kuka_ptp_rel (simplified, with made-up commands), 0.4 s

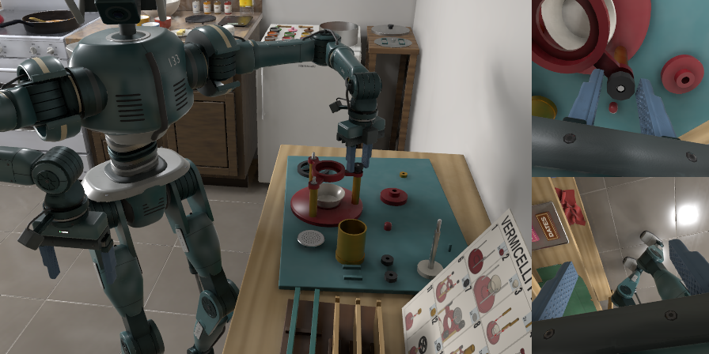R joints 108 68 -109 115 -85 86 -88, 404 -312 1014, 0 -1 -100, -72 -69 1, 96. L joints 87 76 -89 106 -91 89 20, 415 391 990, 0 0 -100, 18 98 0, 35. Torso joints 433. Base. Camera 1151 -480 1608, -68 53 -50, 62 78 -1

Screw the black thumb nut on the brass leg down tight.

R: PTP_REL {A1 0.06, A2 -0.01, A3 0.03, A4 -0.01, A5 0.06, A6 0.07, A7 0.00}
L: PTP_REL {A1 -1.74, A2 0.05, A3 2.09, A4 0.02, A5 -0.23, A6 0.41, A7 47.86}
